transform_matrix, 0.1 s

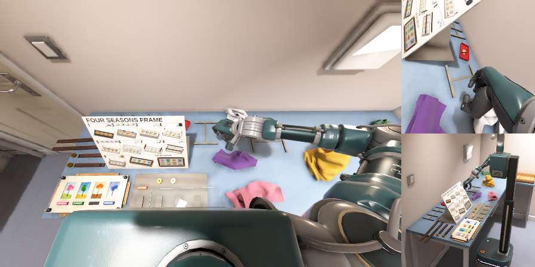R 420 -102 889, 1 0 -100, 69 72 1, 9, tips 18 30 107, 18 64 108, 7 43 74, -10 40 66, -22 39 60. Base. Head 0 62. Camera 117 -4 1494, 47 0 -88, 0 -100 0
matrix: -0.720 0.694 0.008 0.420 0.694 0.720 0.001 -0.102 -0.005 0.006 -1.000 0.889; gripper: 0.009; thumb: 0.018 0.030 0.107; index: 0.018 0.064 0.108; middle: 0.007 0.043 0.074; ring: -0.010 0.040 0.066; little: -0.022 0.039 0.060
base: 0.000 0.000 0.000
head: 0.001 1.081

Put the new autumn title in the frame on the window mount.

matrix: -0.720 0.694 0.008 0.421 0.694 0.720 0.000 -0.103 -0.006 0.006 -1.000 0.888; little: -0.021 0.039 0.059
base: -0.006 0.005 0.000
